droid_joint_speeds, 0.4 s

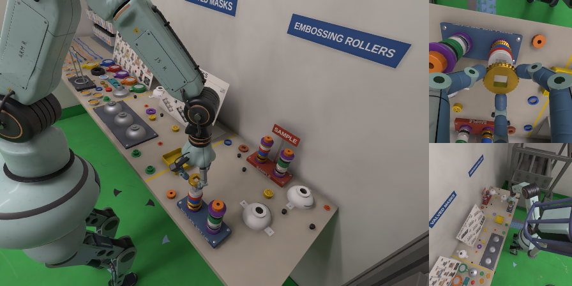R joints 48 20 114 8 41 -122, 288 -328 170, 0 -1 -100, 36 93 -1, 44, tips 0 -30 146, 26 16 147, -25 15 146. Torso joints 288. Base. Camera -3 -640 678, 57 51 -65, 73 -67 11

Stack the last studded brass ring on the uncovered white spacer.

[-0.01, 0.09, 0.02, 0.02, -0.11, 0.02, 0.80, 0.000, 0.000, 0.000, 0.000, 0.000, 0.000, 0.000, 0.000, 0.000, 0.000, 0.000, 0.000, 0.000]
